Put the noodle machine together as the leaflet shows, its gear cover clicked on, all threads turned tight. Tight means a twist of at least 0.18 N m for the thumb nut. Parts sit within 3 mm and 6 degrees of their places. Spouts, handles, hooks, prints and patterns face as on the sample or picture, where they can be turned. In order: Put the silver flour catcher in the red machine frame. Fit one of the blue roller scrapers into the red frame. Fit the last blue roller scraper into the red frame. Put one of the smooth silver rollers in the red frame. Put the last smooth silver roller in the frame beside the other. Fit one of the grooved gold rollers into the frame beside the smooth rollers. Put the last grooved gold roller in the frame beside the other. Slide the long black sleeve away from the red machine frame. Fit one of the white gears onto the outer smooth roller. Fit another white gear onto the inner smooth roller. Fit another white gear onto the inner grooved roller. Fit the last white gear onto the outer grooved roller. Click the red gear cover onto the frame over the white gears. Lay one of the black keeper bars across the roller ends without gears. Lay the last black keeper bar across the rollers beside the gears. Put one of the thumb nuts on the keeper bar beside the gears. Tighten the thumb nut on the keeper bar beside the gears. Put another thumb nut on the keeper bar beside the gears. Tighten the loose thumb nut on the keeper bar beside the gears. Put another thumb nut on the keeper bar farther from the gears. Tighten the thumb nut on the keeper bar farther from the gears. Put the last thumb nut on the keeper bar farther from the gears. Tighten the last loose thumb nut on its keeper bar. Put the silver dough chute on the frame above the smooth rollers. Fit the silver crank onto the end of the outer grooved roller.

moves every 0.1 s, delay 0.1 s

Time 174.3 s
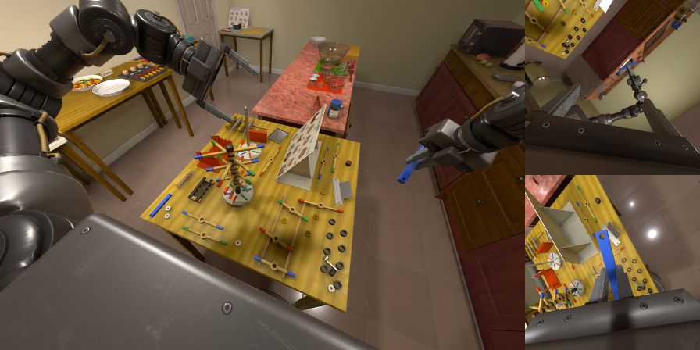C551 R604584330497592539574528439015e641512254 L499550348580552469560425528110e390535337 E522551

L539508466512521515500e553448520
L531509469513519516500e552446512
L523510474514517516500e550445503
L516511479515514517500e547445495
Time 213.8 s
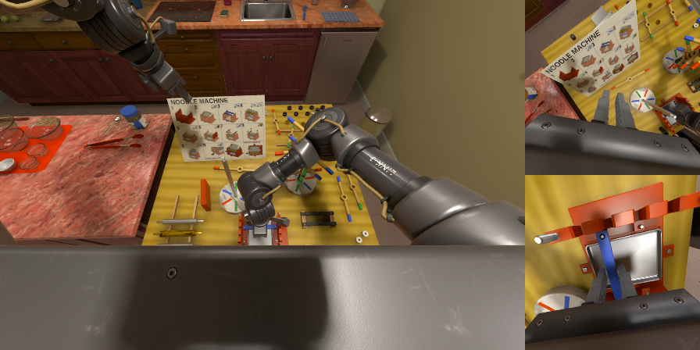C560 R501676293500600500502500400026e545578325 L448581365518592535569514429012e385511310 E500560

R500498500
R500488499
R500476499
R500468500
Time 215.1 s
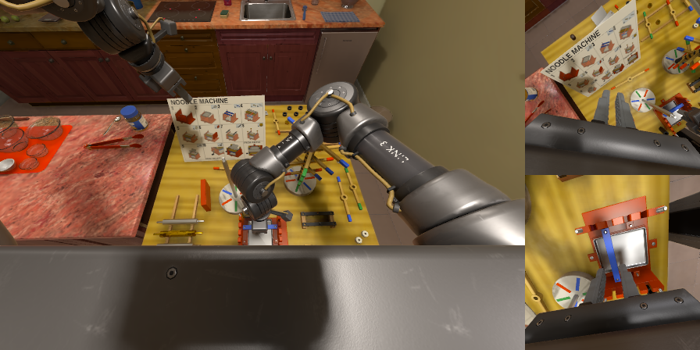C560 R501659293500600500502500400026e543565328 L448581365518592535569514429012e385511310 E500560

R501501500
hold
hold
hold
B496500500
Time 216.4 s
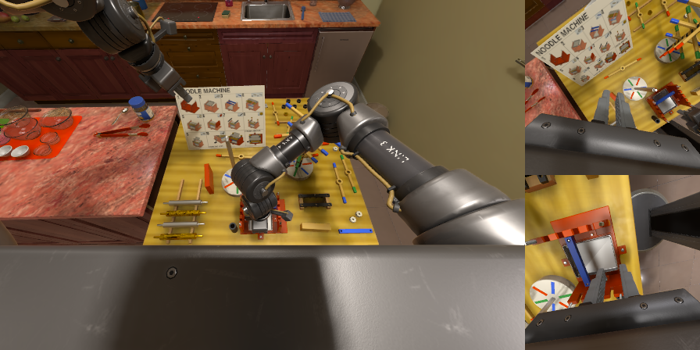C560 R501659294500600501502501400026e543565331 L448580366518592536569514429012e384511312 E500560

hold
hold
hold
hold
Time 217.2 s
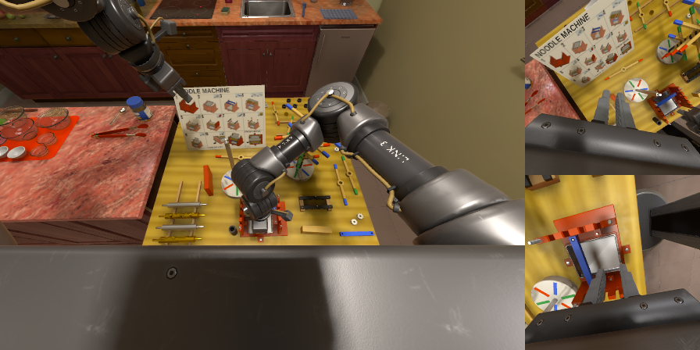C560 R501659293500600500502500400026e543565328 L448581365518592535569513429012e385511309 E500560

R508491501500500500506
R517483504
R529475511
R537473514500500500500e533466511
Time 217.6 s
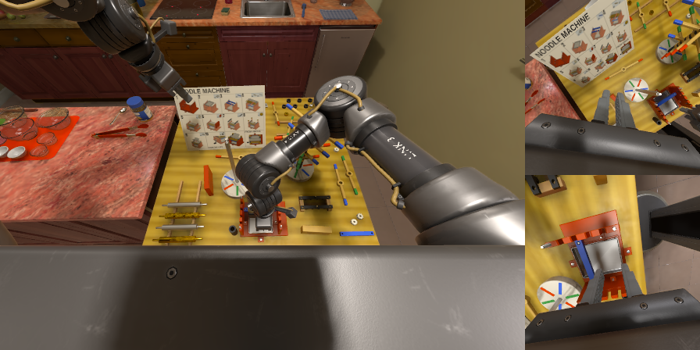C560 R507654296500600500502500400032e550560331 L448581365518592535569514429012e385511310 E500560

R545472514e539457511
R549474511e545461508
R552479506e552474504
R555485503
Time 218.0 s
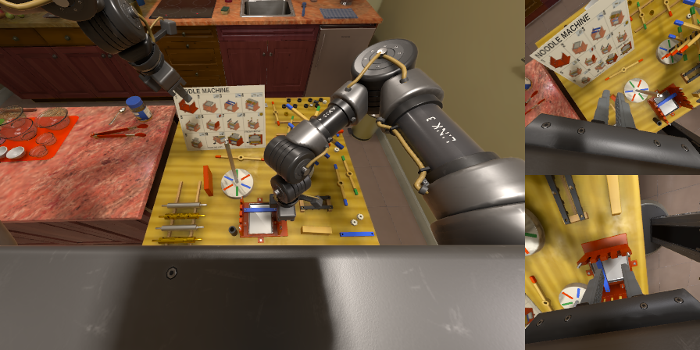C560 R525644299500600500502500400032e567547333 L448582365518592535569513429012e385511310 E500560

R557493500
R558498499
R558505495
R556509493500501500500
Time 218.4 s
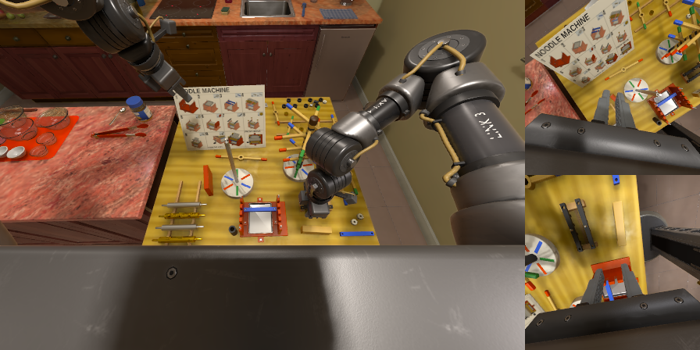C560 R544642299499600500502500400032e585545332 L448581365518592535569514429012e384511310 E500560

R556513490
R556515489
R556517488500500499500
R555517488
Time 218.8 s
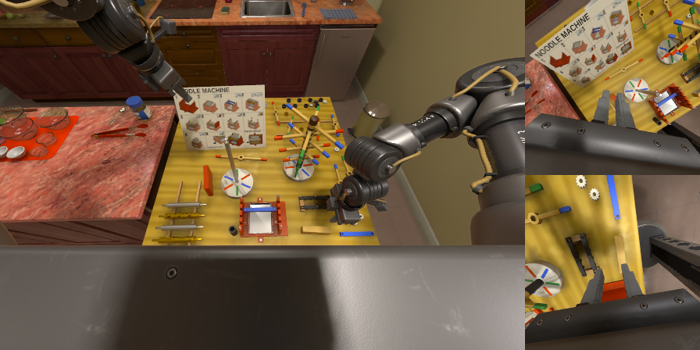C560 R569648295499600500501500400032e619552319 L448581365518592535569514429012e385511310 E500560

R554519489
R552520489
R548521490
R543521491
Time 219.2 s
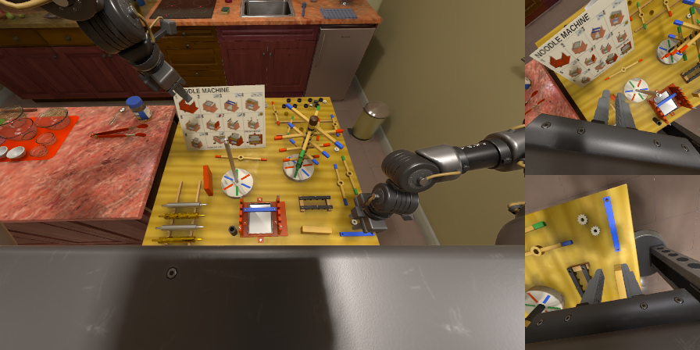C560 R588655290500600500501500400032e643558296 L448581365518592535569514429012e384511310 E500560

R535523493
R527523495
R516522497
R508518499
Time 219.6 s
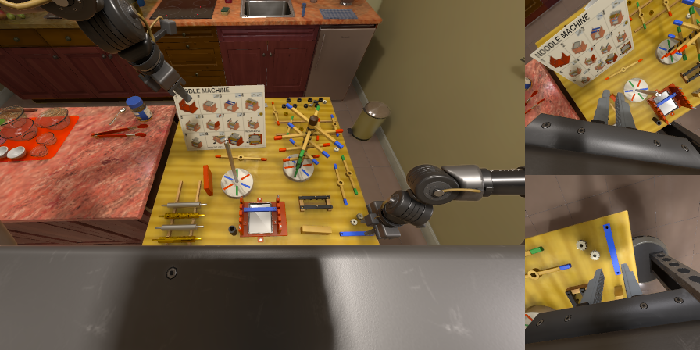C560 R600664288500600500501500400032e651561281 L448581365518592535569514429012e384511310 E500560

R502512499
hold
R500500500
R500499500
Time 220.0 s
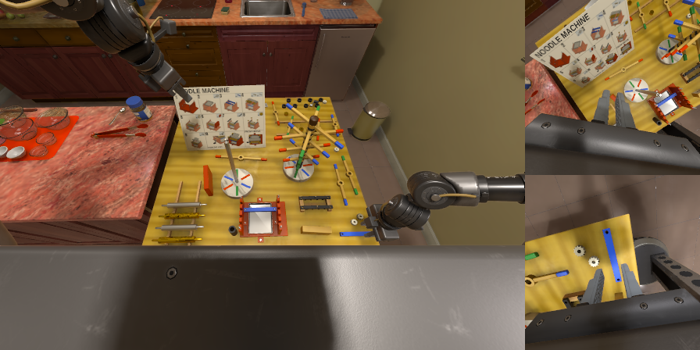C560 R600667287500600500501500400032e652562280 L448581365518592535569514429012e385511310 E500560

hold
hold
R499512500
R499525499500501500500
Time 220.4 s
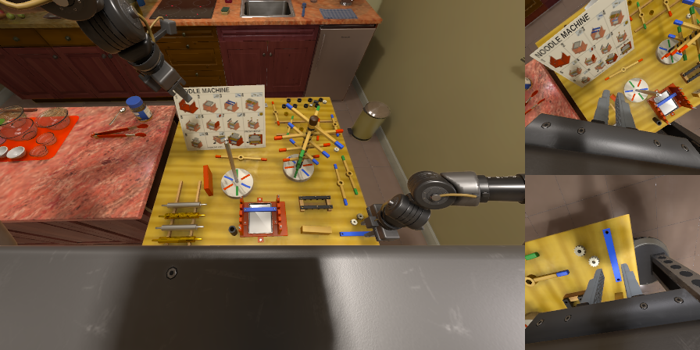C560 R600668288500600500501500400032e651563280 L448581365518592535569514429012e385511310 E500560

R500535498
R500535499
R500531499
R500523499
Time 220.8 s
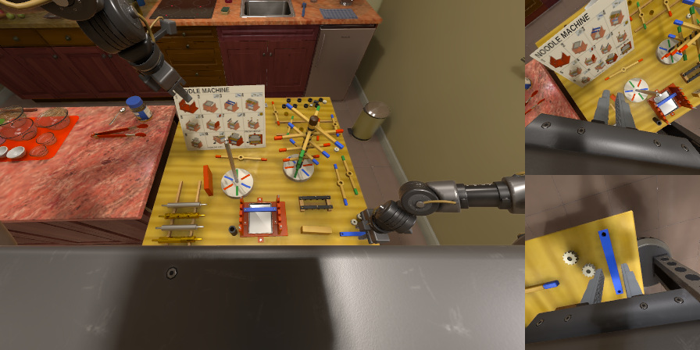C560 R600681287500600500500500400032e649571282 L448581365517592535569514429012e384511310 E500560

R500513499
hold
hold
hold
R500500500500500500468
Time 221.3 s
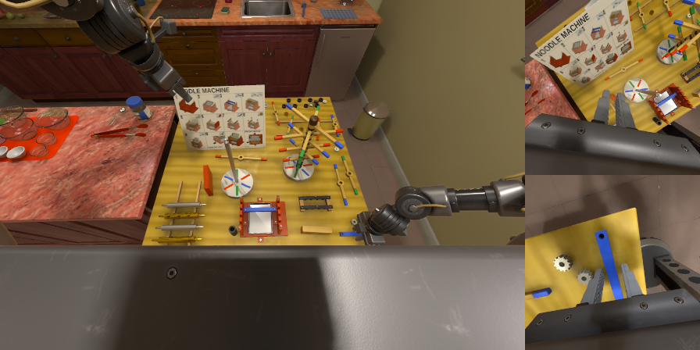C560 R600685287500600500500500400032e648573282 L448581365518592535569514429012e385511310 E500560

hold
hold
hold
hold
hold
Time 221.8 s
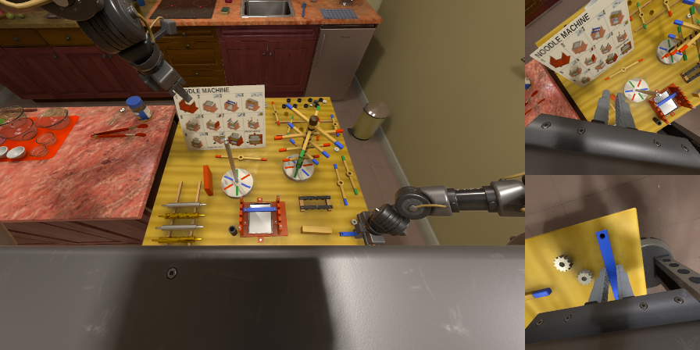C560 R600685287500600500500500400015e648573282 L448581365518592535569514429012e384511310 E500560

R500493500
R500482500
R496469501
R489458500e503478507
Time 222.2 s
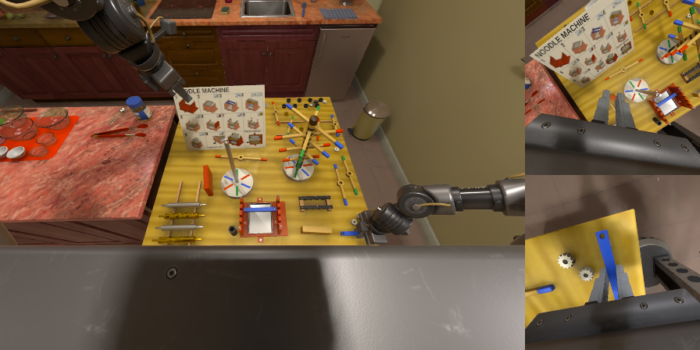C560 R600679287500600500500500400015e649570281 L448581365517592535569514429012e384511310 E500560

R479453500e494479520
R470453500e484482534
R461457502e470486550
R455463504e456488562
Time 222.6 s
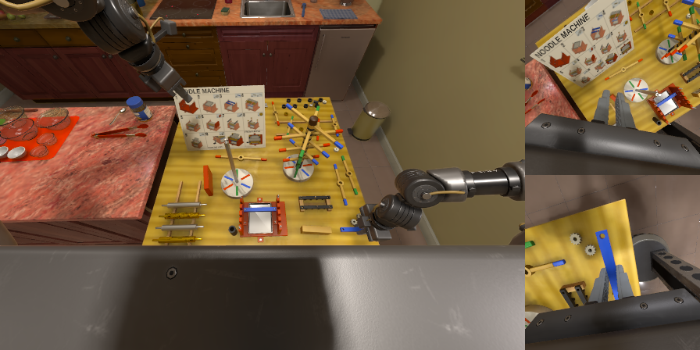C560 R592663287500600500500500400015e647564287 L448581365517592535569514429012e384511310 E500560

R450471506e440490569
R447480508e429494566
R445489511e424495558
R443495513500499500500
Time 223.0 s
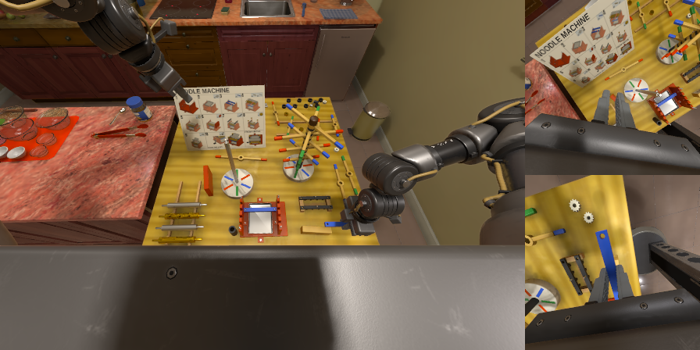C560 R573653290500600500500500400015e627560311 L448581365517592535569514429012e385511310 E500560

R443501514
R443504514
R443505514
R443504512
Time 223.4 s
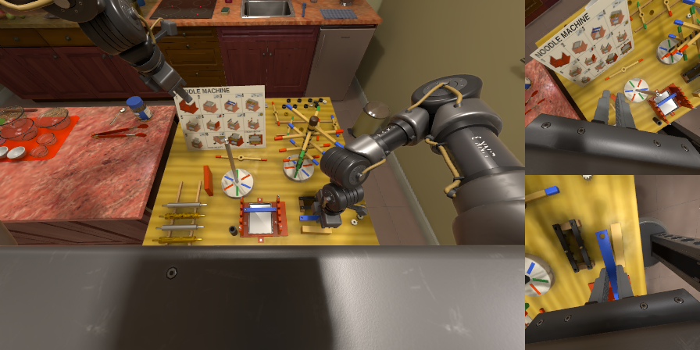C560 R548654297501600500501500400015e593561329 L448581365517592535569514429012e385511310 E500560

R442501509
R442497506e440496508
R442494502e438490505
R442491498e434479502
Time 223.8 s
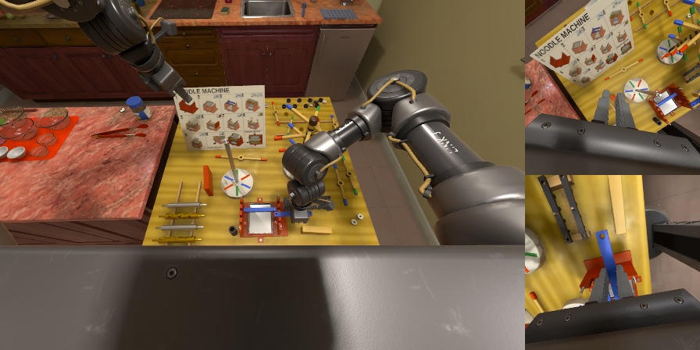C560 R526653299500600500501500400015e570560332 L448581365517592535569514429012e385511310 E500560

R444492496e439482498
R448496495e447491494
R457505495e460505492
R470515496e472514492
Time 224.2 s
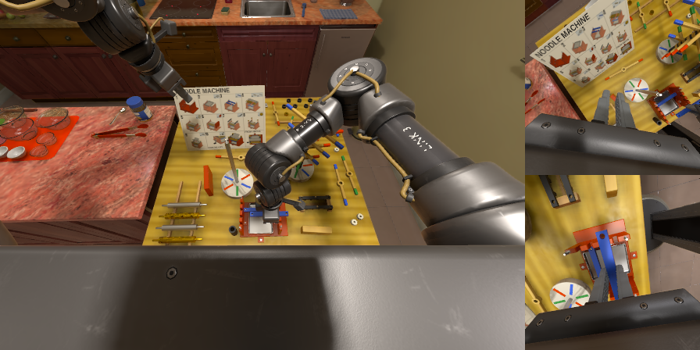C560 R506652298501600500501500400015e548556331 L448581365518592535569514429012e385511310 E500560

R483521498e488523494
R493522500e497525495
R499517500
R501509500
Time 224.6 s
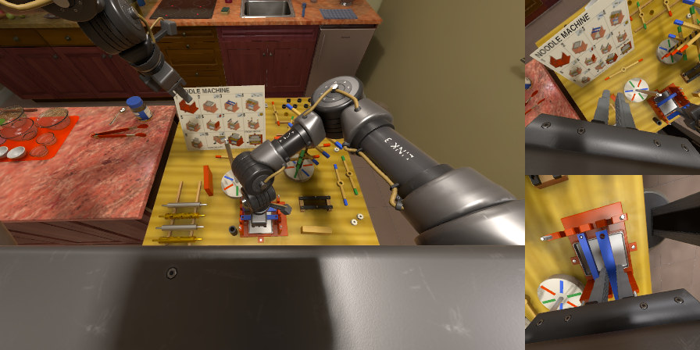C560 R501660298500600500501500400015e545564329 L448581365518592535569514429012e385511310 E500560

hold
hold
hold
R501508500500499500500
